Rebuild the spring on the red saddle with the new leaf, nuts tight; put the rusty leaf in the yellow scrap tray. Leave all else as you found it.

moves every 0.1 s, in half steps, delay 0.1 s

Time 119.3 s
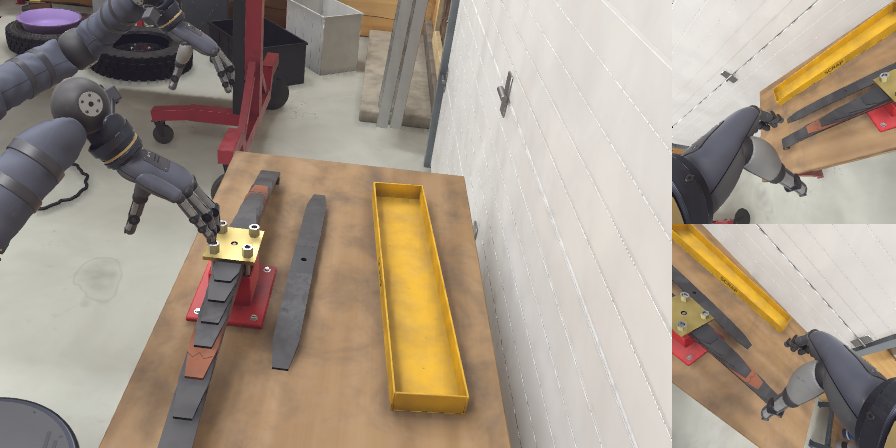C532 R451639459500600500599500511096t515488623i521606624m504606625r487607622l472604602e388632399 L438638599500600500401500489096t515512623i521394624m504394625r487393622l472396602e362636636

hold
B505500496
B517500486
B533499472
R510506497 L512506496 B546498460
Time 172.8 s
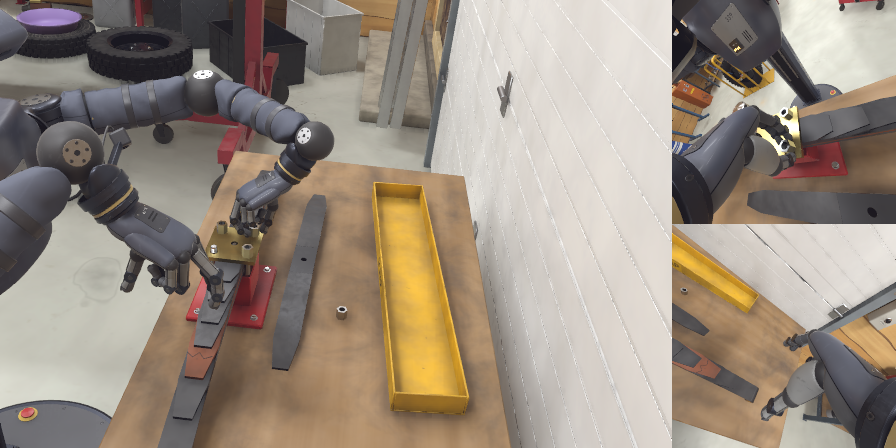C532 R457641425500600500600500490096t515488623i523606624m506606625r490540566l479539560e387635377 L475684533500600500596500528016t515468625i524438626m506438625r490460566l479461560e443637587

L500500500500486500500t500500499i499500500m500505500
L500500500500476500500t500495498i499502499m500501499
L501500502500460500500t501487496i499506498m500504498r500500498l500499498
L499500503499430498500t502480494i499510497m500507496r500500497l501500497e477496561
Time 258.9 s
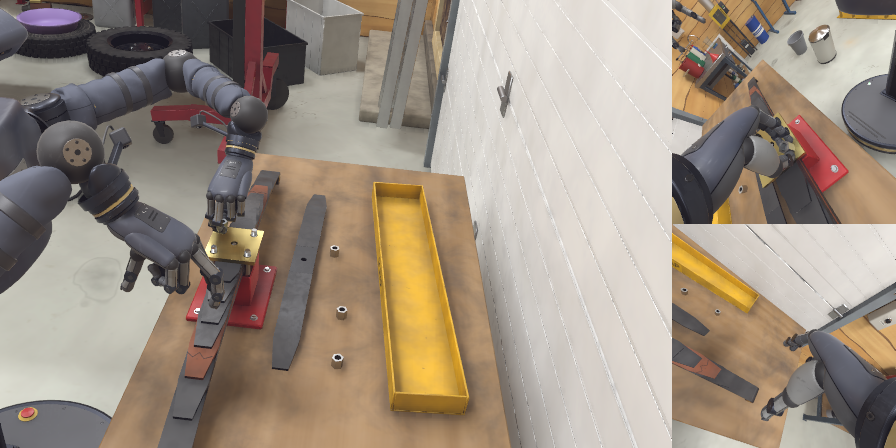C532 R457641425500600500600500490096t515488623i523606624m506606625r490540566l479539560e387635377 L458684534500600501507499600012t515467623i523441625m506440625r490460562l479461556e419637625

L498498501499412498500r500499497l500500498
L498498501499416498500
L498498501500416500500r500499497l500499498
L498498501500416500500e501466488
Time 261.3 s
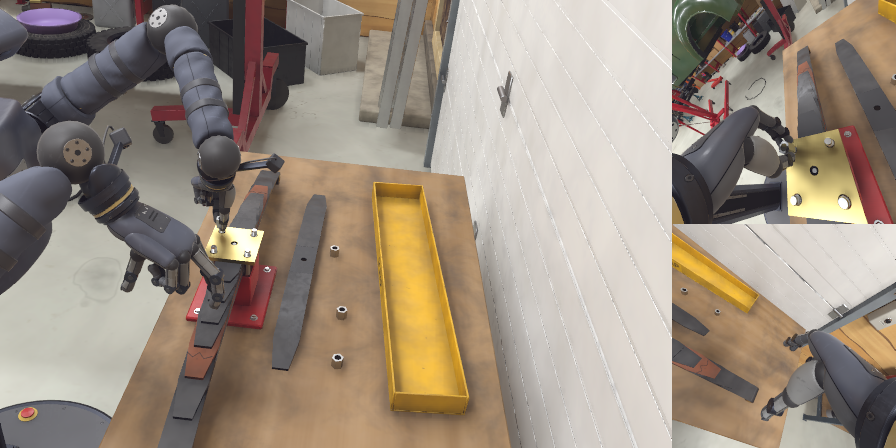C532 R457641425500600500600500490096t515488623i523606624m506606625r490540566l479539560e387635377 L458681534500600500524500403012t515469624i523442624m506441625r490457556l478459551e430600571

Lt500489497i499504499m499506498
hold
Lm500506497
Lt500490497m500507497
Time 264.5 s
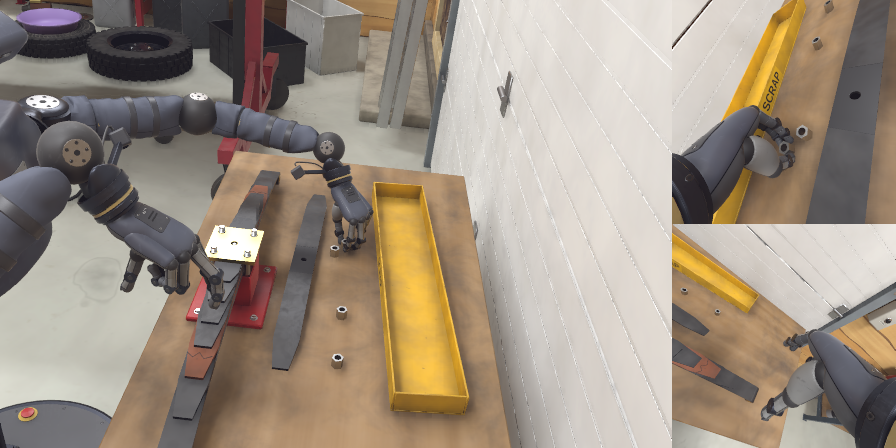C532 R457641425500600500600500490096t515488623i523606624m506606625r490540566l479539560e387636377 L524717574500600500437500577013t514469624i524442626m506440625r490458558l478459553e434659609

Rt500512501i500485501m500488500 Lt500499500i500501500m500501500r500499499l499500499
R500504504t500512501i501487500m500488500 L500500500t500501500i500499500m500499500
R502516517t500513500i501489500m500488500 L500494500t500503500i500497500m500497500
R504530534t500506500i500495500m500490500 L500482500t500504500i500495500m500496500
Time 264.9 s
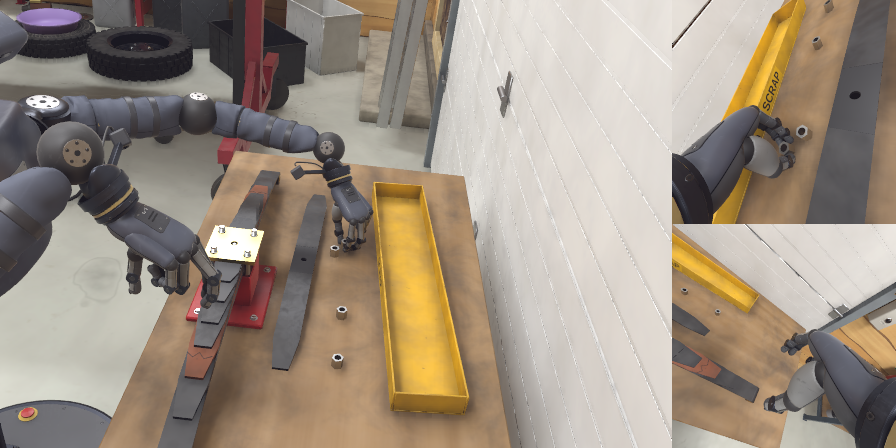C532 R458643427500600500600500490070t515503624i524587625m506590625r490540566l479539560e387636377 L524716574500600500437500578018t514472624i524440626m506438625r490457557l477459552e434659609

R505546554t500506500i500496500m500495500 L498462501t500506500i500491500m500493500r500501501l501500501
R506560569502500499500t500504500m500499500 L490442498500496500500t501513500i500484500m500486500r500502504l501501504
R506568582t501518499i499492500m500494499r500500498l500501498 L474424493498490501500t501519500i500478500m500480500r500500504l501500503
R507572593502498499500t500503500i500498500m500498500r501500500l501500500 L454416485498482501500t501514500r500500504l501501504
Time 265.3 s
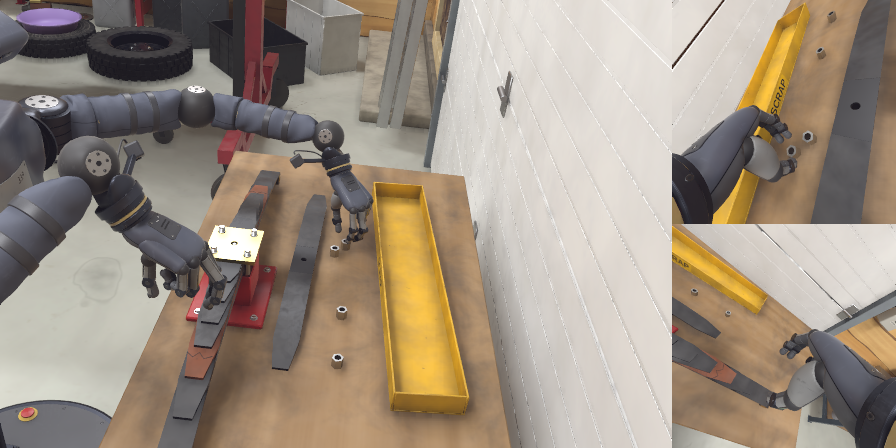C532 R459654440500600501600500490059t515511624i524584625m506586625r490540566l478539559e393638380 L522705573500600500434500575045t515484624i524424626m506424626r490458560l478459555e431654613

R508572599502498499500t500498500i500501500r500500501 L429414480498470501500r500500503l500500503e443440565
R509572601r500500501l500500501e564510542 L408420473498462501500l500500502e433442567
R507572602502500499500 L392434467496456502500r500500502l500500502
R508568604 L384450462496452502500r500500502
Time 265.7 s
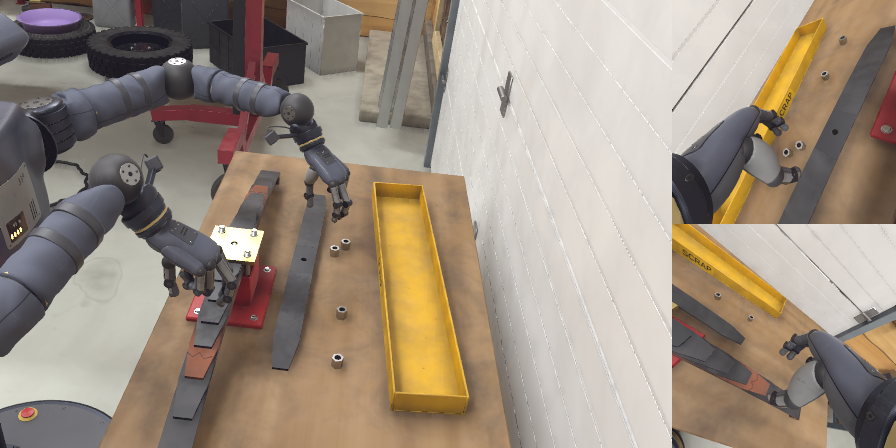C532 R461669462501600502600499491060t515509624i524584625m506585625r490540566l478539560e407640389 L504688568501600499417501556061t515492624i524415626m506415626r490458563l478460558e418643627

R508564604504500498500 L380476462496450502500
R510552600 L384492462496452502500r500501501l501501501
R508536590502498499500 L392500465496456502500r500501501
R507522575 L406500469496460502500e486492507
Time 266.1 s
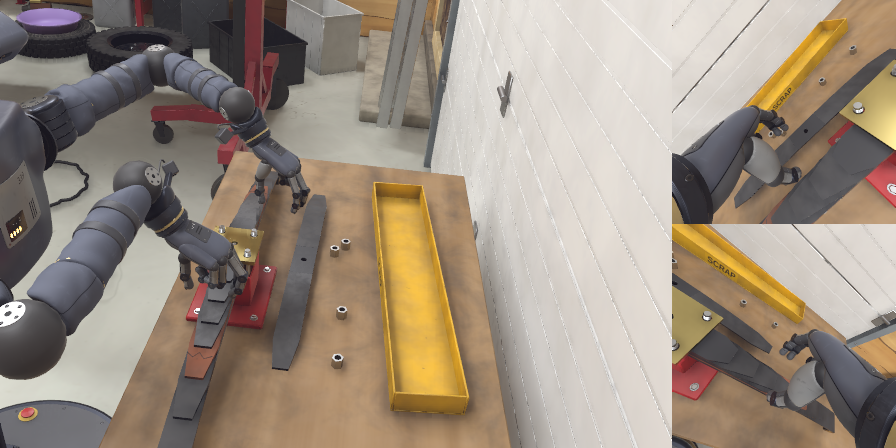C532 R462680483501600503600499491061t515509624i524584625m506585625r490540566l478539560e421644404 L480685560502600496403503524062t515492624i524415626m506415626r490459565l479461559e407641634

R503522555 L430500477499470503500r500501501e496490502
R504528538502500499500 L454504485499480503500e500492500
R503534523 L478512491
R502536513 L494522496
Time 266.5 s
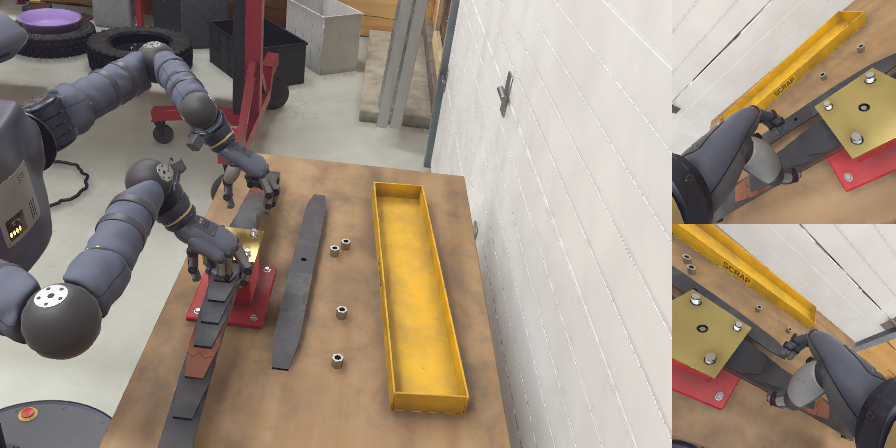C532 R463686492501600504600499492061t515509624i524584625m506585625r490540566l478539560e427646412 L469686557502600495400503508062t515492624i524415626m506415626r490460566l479461559e407640634

R500534504 L499532498501500502500
R501528502 L500534500
R500520500 L500524500
L500512500
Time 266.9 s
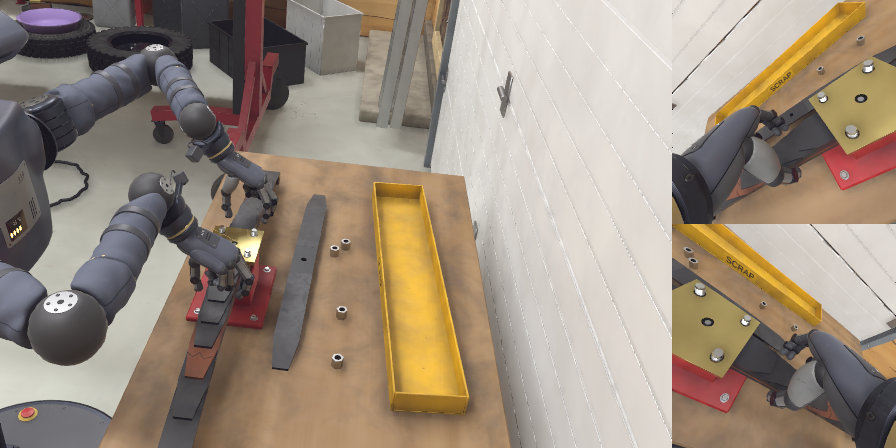C532 R463693493501600504600499492061t515509624i524584625m506585625r490540566l478539560e427649413 L469693557501600496400502508062t515492624i524415626m506415626r490460566l479461559e407642634

R497502499
R499500498
hold
hold
R502500499t500503500i500498500m500498500 L498500501t500498500i500501500m500502500
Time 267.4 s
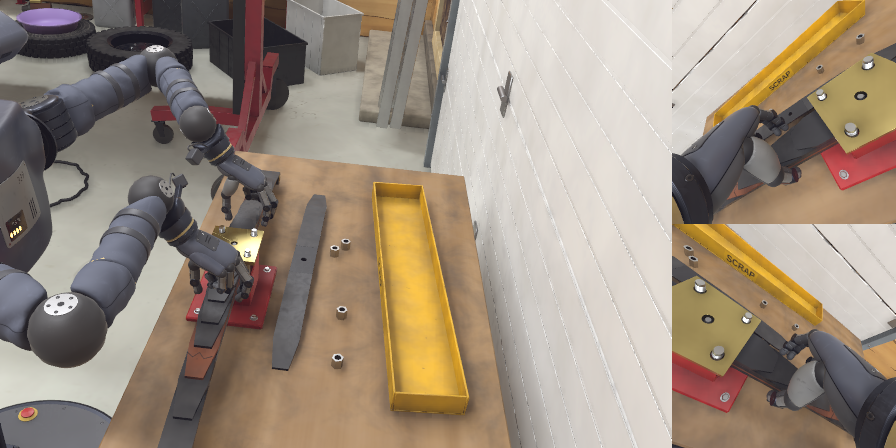C532 R463693493502600504600499492061t515509624i524584625m506585625r490540566l478539560e427649412 L469693557501600496400502508062t515492624i524415626m506415626r490460566l479461559e407642634

R504498498t500506500i500495500m500495500 Lt500494500i500505500m500505500
Ri500495500 Lm500505500
Rt500505500i500495500m500495500 Lt500495500i500505500m500505500
Rt500504500i500495500m500495500 Lt500496500i500505500m500506500
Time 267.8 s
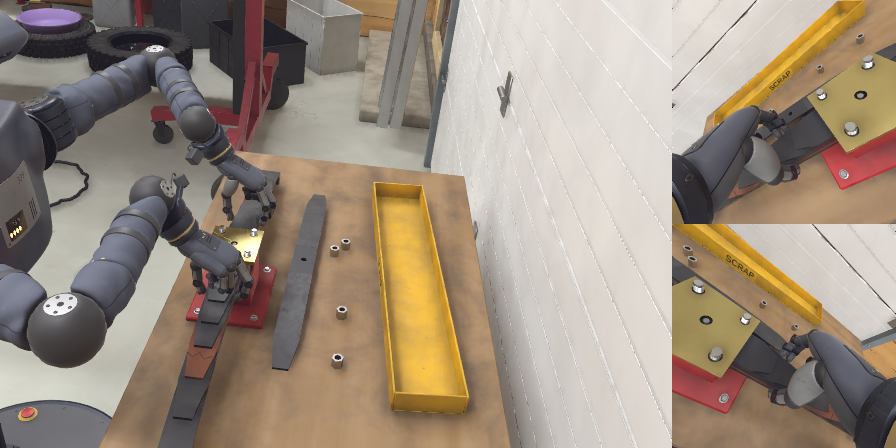C532 R464693493501600504600499492050t515514624i524579625m506580625r490540566l478539560e427649412 L469693557501600496400502508051t515486624i524420626m506421626r490460566l479461559e407642634

Rt500499500i500495500m500495500 Lt500496500i500505500m500506500
Ri500499500m500495500 Lt500496500i500505500m500501500
Rt500508499i500496500m500497499 Lt500492499i499504499m500505498
Rt502528494i499487497m500488496r500500497l501500498 Lt502473494i499513497m500513495r500500497l500500498
Rt504544486i498479495m500480493 Lt504457485i498521495m499522492
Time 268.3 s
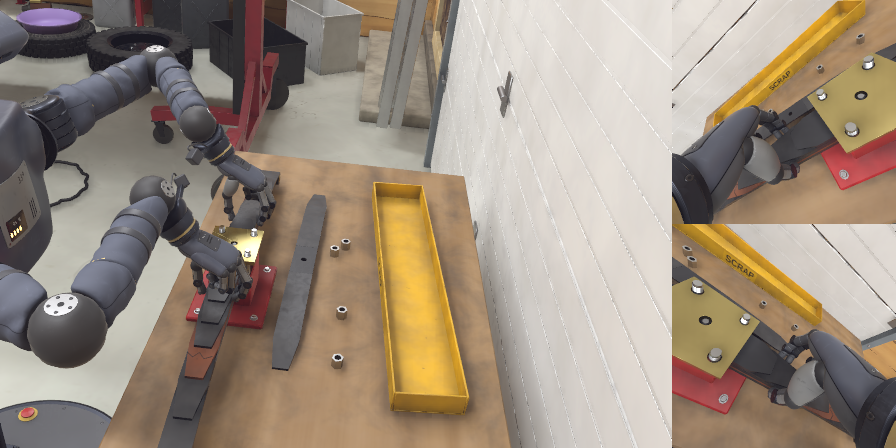C532 R464693492502600504600499492046t515515624i524576625m506576625r490540566l478539560e427649412 L469693557501600496400502508046t515484624i524423625m506424625r490460566l479461559e407642634

Rt505547482i498476493m499477491r500500497l501500497 Lt505453482i498524494m499523492r500500497l501500497
Rt505548481i497474493m499476491r500500497 Lt505453481i497526493m499525491r500500497
Rr500500497l501500497 Lr500500497l501499498
Rr500500497 L500500500r500500497l500500498
